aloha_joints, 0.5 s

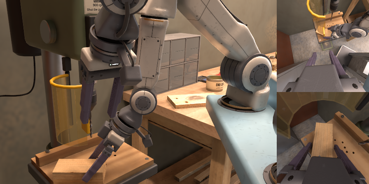R joints -23 38 135 24 -30 -4, 699 -58 31, 58 4 -81, 5 -100 0, 80. L joints 0 0 122 27 47 -72, 635 105 259, 23 -33 -91, -82 -57 0, 44. Torso joints 796. Camera 535 583 463, 5 -95 -32, -100 -6 1
[0.004, -0.004, 2.138, 0.474, 0.822, -1.264, 0.55, -0.405, 0.670, 2.354, 0.412, -0.516, -0.073, 1.00, 0.796]

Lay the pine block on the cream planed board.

[0.004, -0.003, 2.137, 0.474, 0.823, -1.265, 0.55, -0.397, 0.710, 2.324, 0.395, -0.525, -0.062, 0.50, 0.796]
